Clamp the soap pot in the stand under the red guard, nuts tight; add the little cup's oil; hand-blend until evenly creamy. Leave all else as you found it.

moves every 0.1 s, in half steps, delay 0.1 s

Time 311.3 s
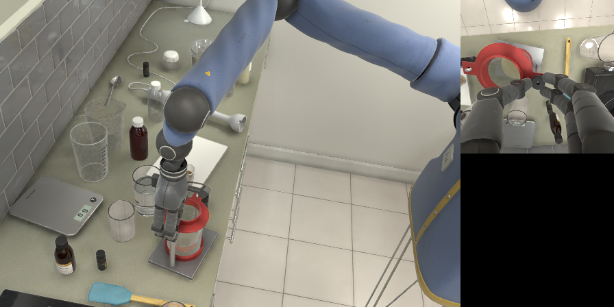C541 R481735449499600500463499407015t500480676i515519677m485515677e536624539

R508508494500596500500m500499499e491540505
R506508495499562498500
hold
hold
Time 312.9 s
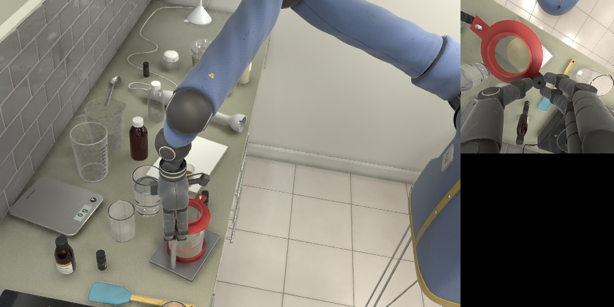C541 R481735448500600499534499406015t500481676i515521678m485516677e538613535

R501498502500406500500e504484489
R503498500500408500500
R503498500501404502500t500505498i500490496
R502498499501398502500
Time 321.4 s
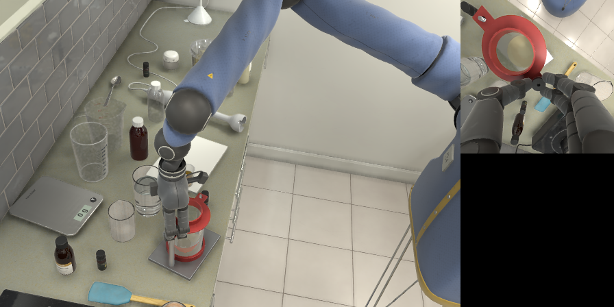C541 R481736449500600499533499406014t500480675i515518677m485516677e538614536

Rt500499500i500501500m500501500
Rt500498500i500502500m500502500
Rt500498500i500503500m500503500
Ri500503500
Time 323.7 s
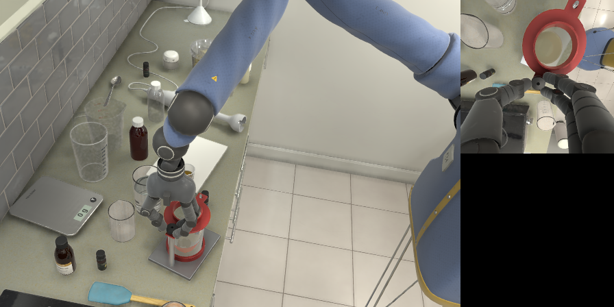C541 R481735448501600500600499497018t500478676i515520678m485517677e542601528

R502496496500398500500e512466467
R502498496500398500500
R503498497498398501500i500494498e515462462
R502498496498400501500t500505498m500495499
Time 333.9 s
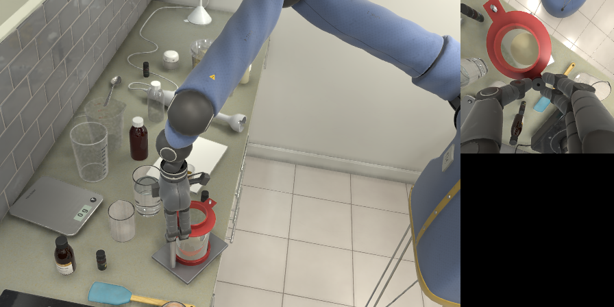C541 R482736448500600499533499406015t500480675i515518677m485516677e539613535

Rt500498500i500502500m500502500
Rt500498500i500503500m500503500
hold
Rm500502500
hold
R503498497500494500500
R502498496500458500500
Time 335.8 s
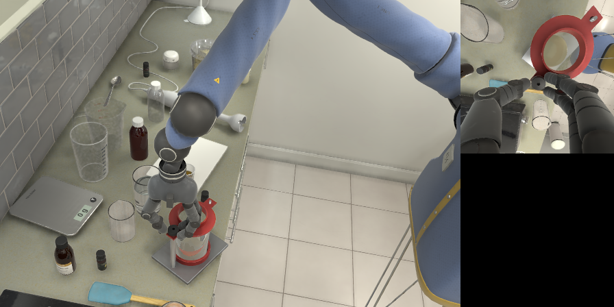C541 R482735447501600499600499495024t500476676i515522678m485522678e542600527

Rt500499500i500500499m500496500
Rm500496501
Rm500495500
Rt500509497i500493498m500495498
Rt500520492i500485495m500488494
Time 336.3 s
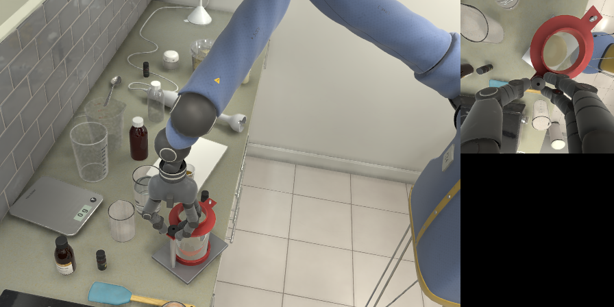C541 R482735447501600499600499495020t500477677i515521678m485518679e542600527

Ri500485495m500488494
Rt500520492i500484495m500486494
R503500497t500520491i500483494m500485494
R503504497t500521491
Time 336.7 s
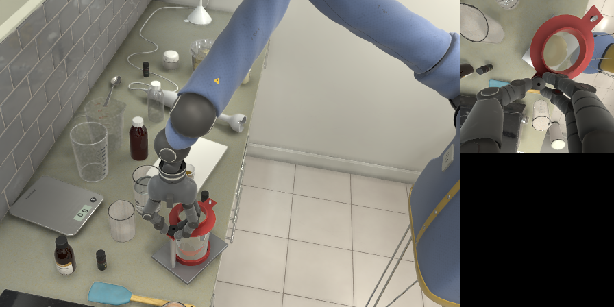C541 R482735447501600499600499495015t500480676i515519677m485516677e542600527

R503506497501508502500t500522490i500482493m500484493
R502506499501518502500t500525488i500480492m500483492
R502508499502526499500t500527487i500477491m500480492
R502506499502530499500t500528487e494518502
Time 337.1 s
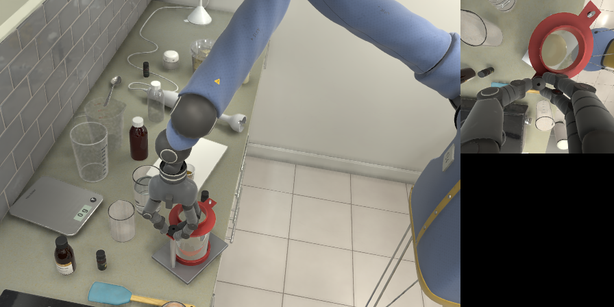C541 R482736447500600499599500487014t500480675i515519677m485516677e542601527

R503506497500532500500
R503506497500534500500t500527487
R504506499500534500500
R503506497500534500500
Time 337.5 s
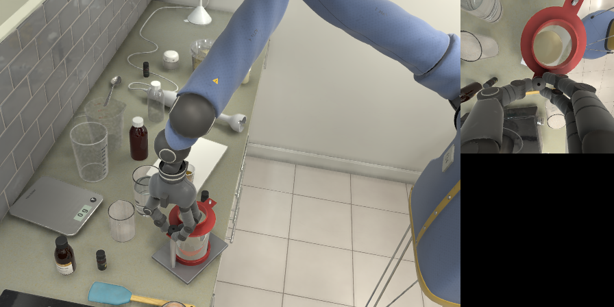C541 R481736447501600499593499464014t500481675i515519677m485516677e541603529

R503506497500534500500
R503506497500534500500e494516505
R503506497500534500500
R503506497501534502500
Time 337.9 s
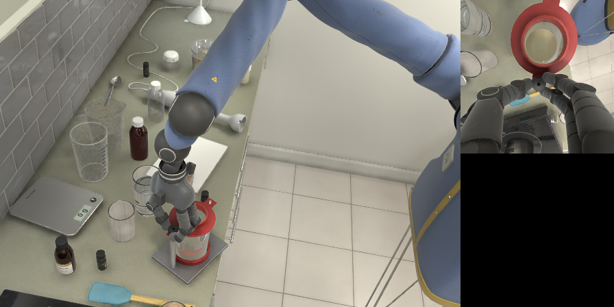C541 R481736447500600499582499443014t500481675i515519677m485515677e540606531

R503506497500534500500
R505506496500534500500
R505506496500534500500
R505506496502534499500
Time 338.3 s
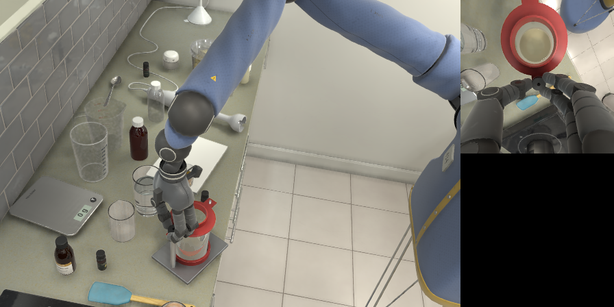C541 R481736448500600499566499425014t500481675i515519677m485515677e540609533

R505506496502534499500
R505506496500534500500
R505506496500534500500
R505506496500532500500e494514499
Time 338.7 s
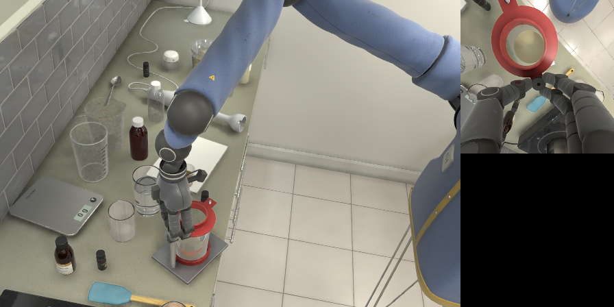C541 R482736448500600499545499411014t500480675i515519677m485515677e539612534

R505506496501524502500
Ri500476490m500482492
hold
hold
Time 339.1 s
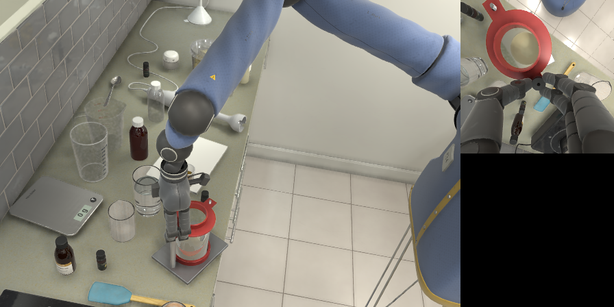C541 R482736448499600499533499406014t500480675i515518677m485515677e539613535

R503500495
R503496495t500521491i500482493m500486495
R503496495t500507497i500494498m500495498
Rt500499500i500501500m500501500
Rt500498500i500502500m500502500
R503496497t500498500i500503500m500503500
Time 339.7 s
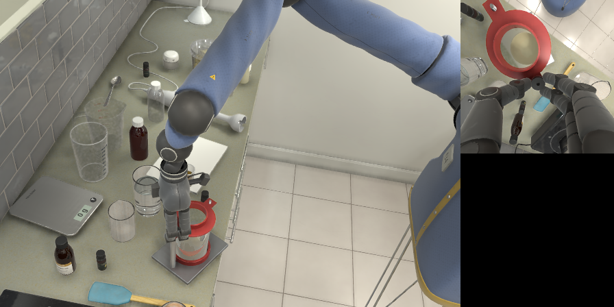C541 R482735447500600499533499406018t500477676i515520677m485517677e539612535

Ri500503500m500503500
hold
Rt500500499i500501500
R503498497500494500500
R502498496500458500500
R500498497500420500500
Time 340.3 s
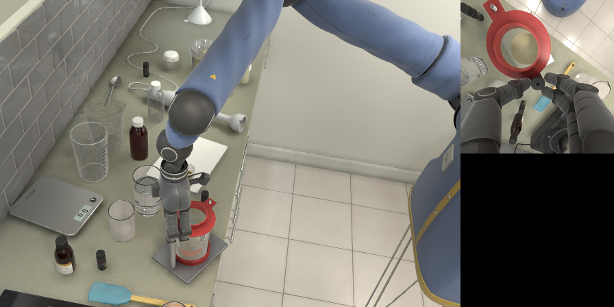C541 R482735447500600499534499406022t500476676i515522677m485519677e539612535

R499498496500400500500e507468474
R501498494500398500500t500501500
R501496494501398502500t500500501i500501500m500503500
R502496496500398500500t500499501m500504500e509466470
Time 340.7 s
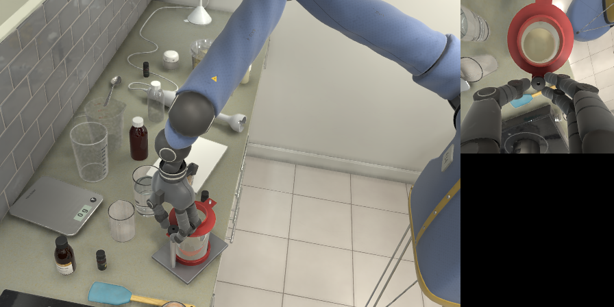C541 R482735447500600499584499446022t500476675i515522677m485519677e540606531

R500498497500426500500
R502498499500468500500
Ri500501501m500502501
R502498499500500500500t500500501i500500501m500500501
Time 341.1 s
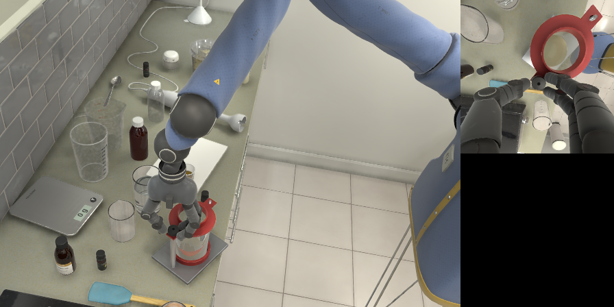C541 R482735447501600500600499495025t500475676i515523677m485523677e542600526

Rt500504501i500497501m500497501
Rt500504500i500496500m500495500
Rt500506500i500495500m500495500
Rt500503500i500499500m500494500
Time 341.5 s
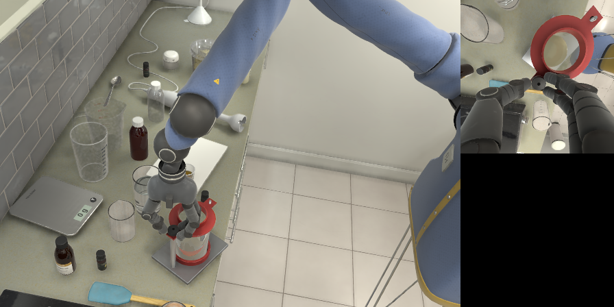C541 R481735447501600500600499495021t500478677i515522678m485522678e542600526

Rt500501500m500495500
Rt500508497i500493498m500494498
Rt500520491i500484494m500486494
Rt500523490i500482493m500484493
R503500497i500482493m500484493
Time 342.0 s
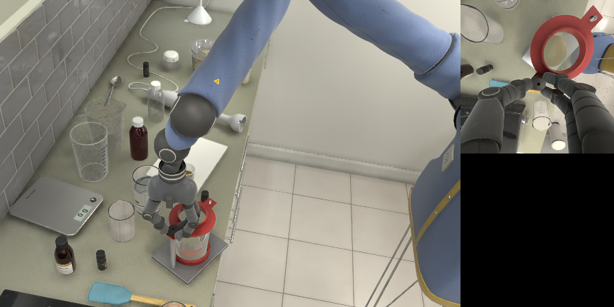C541 R481735447501600500600499495015t500480676i515520678m485517678e542600526

R503504497m500485494
R503506497500506500500t500523490i500482493m500484494
R503506497500516500500t500526488i500479492m500482493
R503506497500526500500t500528486i500477491m500480492
R503506497501530502500t500530485i500476490m500479491
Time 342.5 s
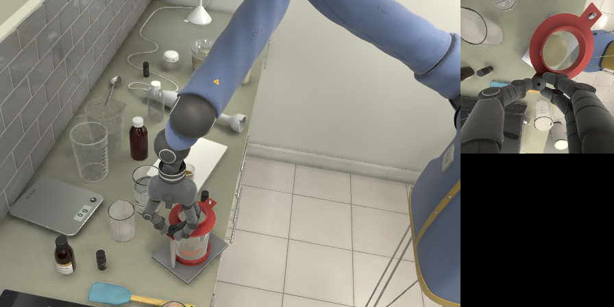C541 R481736447501600499599499490014t500481676i515519678m485517677e542601527

R503506497501532502500
R503506497500534500500
R503506497500534500500e492520506
R503506497500534500500
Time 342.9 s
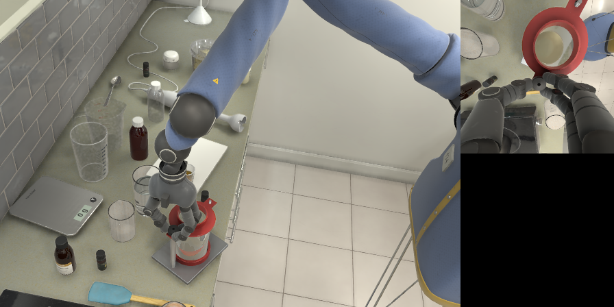C541 R481736447500600499595500467014t500481676i515519678m485516677e541604529

R505506496500534500500
R505506496500534500500
R505506496500534500500
R505506496500534500500
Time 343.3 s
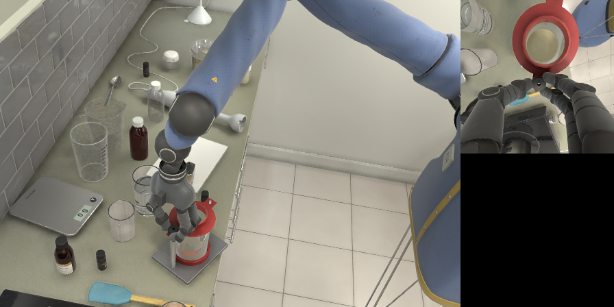C541 R481736447500600499584499445014t500481676i515519677m485516677e540606531

R505506496500534500500e494518502
R505506496502534499500
R503506495502534499500
R503506495500534500500
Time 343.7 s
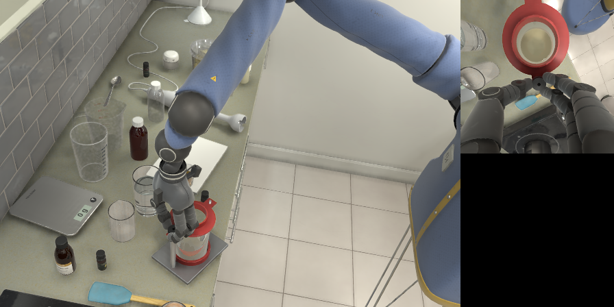C541 R481736448500600499568499427014t500481676i515519677m485516677e540609532

R505506496500534500500
R505506496500534500500
R503506495500534500500
R503506495500532500500
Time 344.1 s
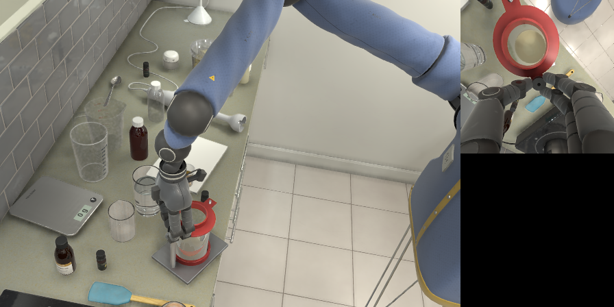C541 R482736448500600499548499412013t500481676i515519677m485516677e539612534

R503506495501524502500
hold
hold
R503500495
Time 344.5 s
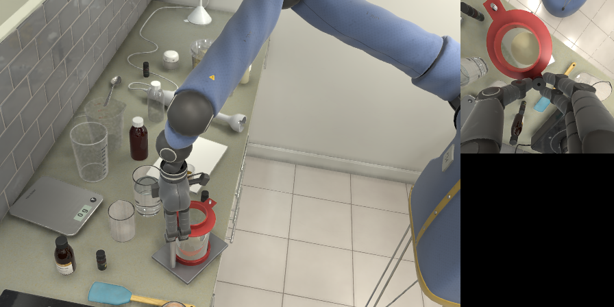C541 R482736448500600500533500406013t500481676i515519677m485516677e538614535

R503494495t500523490i500482493m500485494e500496497
Rt500508497i500494498m500495498e500496497
R503494495500500500500t500499500i500501500m500501500
Rt500498500i500502500m500502500
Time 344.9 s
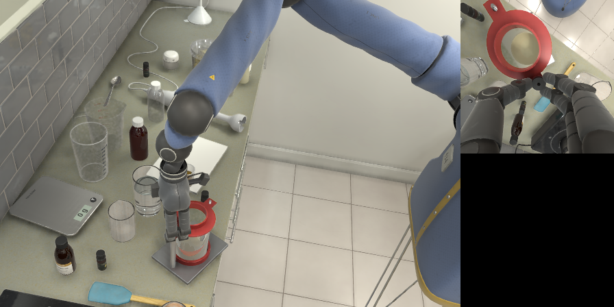C541 R482736448500600500533500406015t500480676i515519678m485516677e539613535

R503496495t500498500i500503500m500503500
Rt500497500i500504500m500504500
Rt500498499
Ri500501500
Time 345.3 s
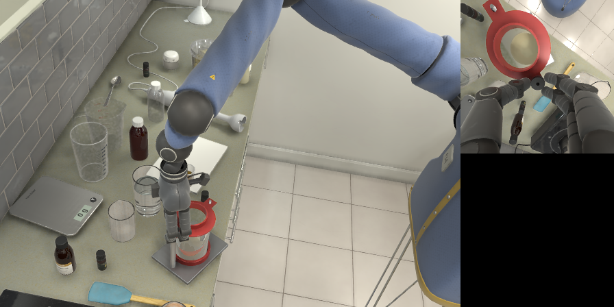C541 R482735447500600499533500406023t500476677i515523678m485520678e539613535

hold
hold
R500498497500494500500
R500498497500458500500m500501500
R500498497500420500500m500502500e506476485
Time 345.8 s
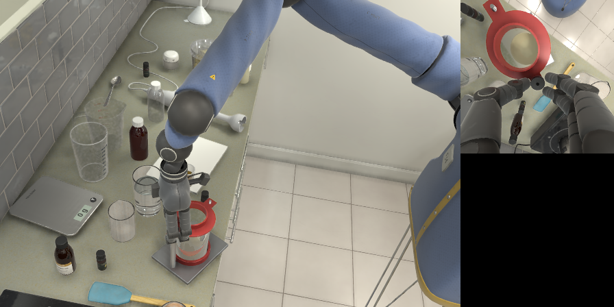C541 R482735447500600499534499406024t500475676i515523678m485521678e539613535

R502498496500400500500t500499500i500501500
R503498495500398500500m500502500e509466472
R501498494500398500500
R500496497500398500500
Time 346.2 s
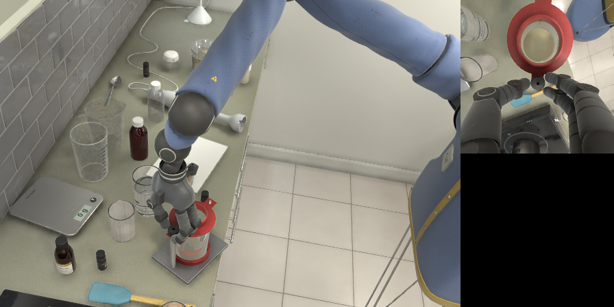C541 R482735447501600499584499446026t500475676i515524678m485523678e540606530

R500496497500426500500
R503498497500468500500
hold
R502498499t500500501i500499500m500499500
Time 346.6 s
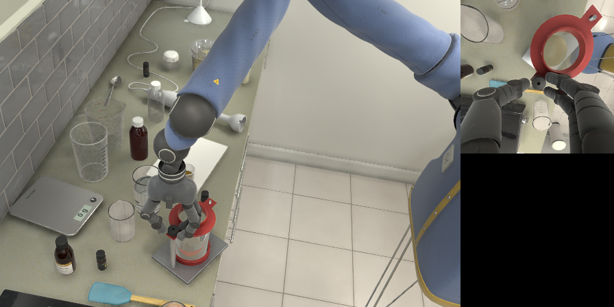C541 R482735447501600500600499495027t500474676i515524678m485524678e542601527

R502498499501500502500t500503500i500496500m500496500
hold
Rt500505500i500496500m500496500
Ri500501500m500496500
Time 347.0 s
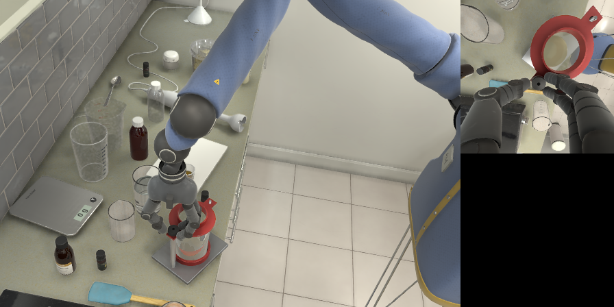C541 R482735447501600500600499495023t500476676i515522678m485521678e542600527

Rt500504500m500496500
Rt500498500m500496500
Rt500507497i500493498m500495498
Rt500517493i500485495m500488495
Ri500487496
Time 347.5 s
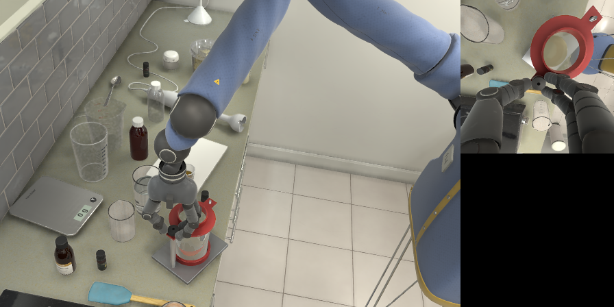C541 R482735447501600500600499495019t500478676i515522678m485519678e542600527

Rt500515494m500490496
R502500496t500517493i500487496m500488495
R502504496t500520492i500485495m500486495e497504497
R503506497500506500500t500520491i500484494m500485494e494510499
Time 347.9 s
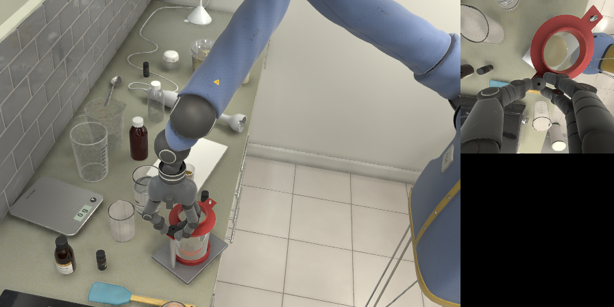C541 R481736447501600500600499495015t500480676i515520677m485517677e542601526

R503506497500516500500t500523489i500482493m500483493e493516503
R502508499500526500500t500526488i500480492m500481492
R502506499500530500500t500527487i500478492m500480492
R503506497500532500500
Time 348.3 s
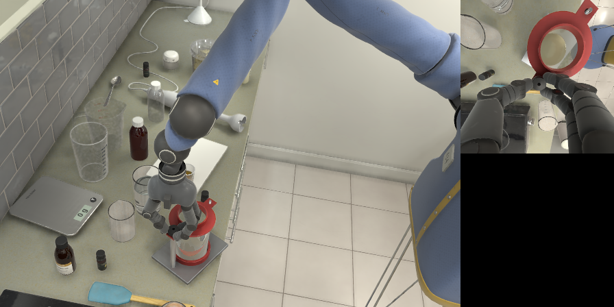C541 R481736447501600500598499482014t500481675i515520677m485517677e541602527

R503506497500534500500
R503506497500534500500i500478491e494518505
R503506497500534500500
R505506496500534500500
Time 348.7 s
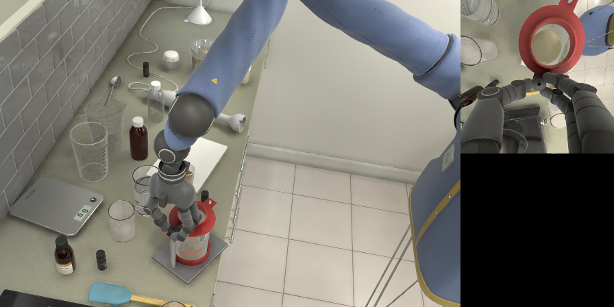C541 R481736447501600500591499459014t500481675i515520677m485516677e541605529

R505506496500534500500
R505506496500534500500
R505506496500534500500
R505506496500534500500
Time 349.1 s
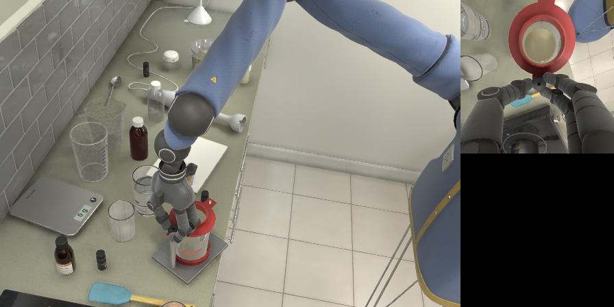C541 R481736447500600499578499438014t500481675i515520677m485516677e540607531

R505506496500534500500
R503506495500534500500e494516502
R503506495500534500500
R503506495500534500500
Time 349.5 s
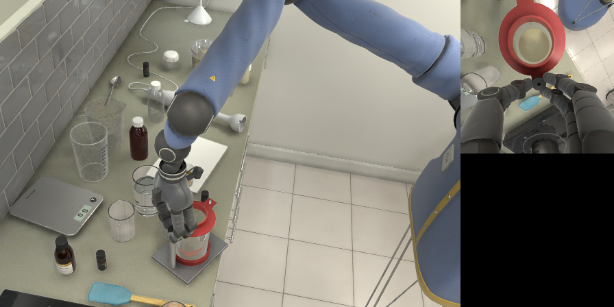C541 R481736448500600499561499421014t500481675i515520677m485516677e539610533

R503506495500534500500
R503506495500534500500
R505506493500532500500
R505506493500524500500
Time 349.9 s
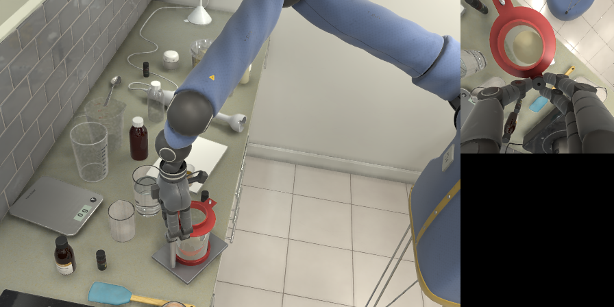C541 R481736448500600499540499408014t500481675i515519677m485515677e539613534

hold
hold
R502500493
R502494493t500521491i500484494m500486494
Rt500507497i500494498m500495498
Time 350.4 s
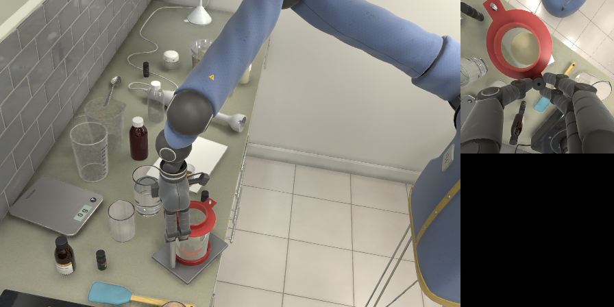C541 R482736448500600499533499406014t500481675i515519677m485516677e538614535

Rt500499500i500501500m500501500
Rt500498500i500502500m500502500
R503496495t500498500i500503500m500503500
hold
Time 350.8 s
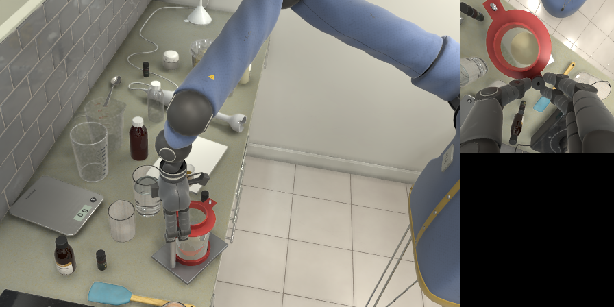C541 R482735447500600499533499406018t500478676i515521677m485517677e538614535

Rt500500499
Ri500499500
R503496497i500499500
R503488497
R502478496t500502499
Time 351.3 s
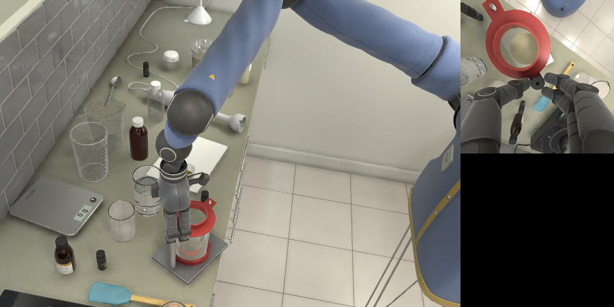C541 R482735447500600499533499406022t500476676i515522677m485519677e538614535

R500476497
R502480499t500501500m500503500
R502488499t500498501i500502501m500504501
Rm500504501
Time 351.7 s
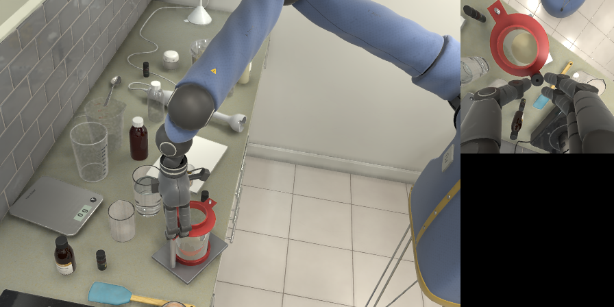C541 R482731447500600499533499406020t500477675i515522677m485519677e539611535

Rt500497501i500502501m500503501
Rt500498501
Ri500501500
Ri500501500m500501500
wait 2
R504498502
